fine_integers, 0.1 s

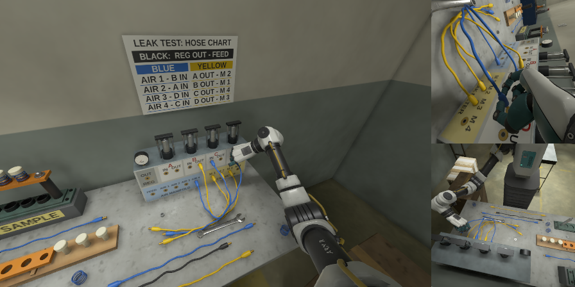R 595 -349 986, 59 4 -81, -7 100 0, 4, tips 21 33 106, 22 58 108, 6 45 62, -10 43 56, -22 42 51. Base. Head -22 33. Camera 85 -38 1498, 76 -31 -56, -38 -93 0
59468,-34865,98619,-865,25124,295,352,2098,3331,10594,2165,5816,10761,629,4549,6201,-1004,4286,5574,-2192,4162,5053,0,0,0,-3847,5779

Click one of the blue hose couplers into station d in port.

60309,-34898,98849,-858,25126,291,47,2163,4244,10101,2122,4667,10089,630,4582,6151,-1017,4281,5559,-2145,4164,5059,-10,2,-3,-3849,5787
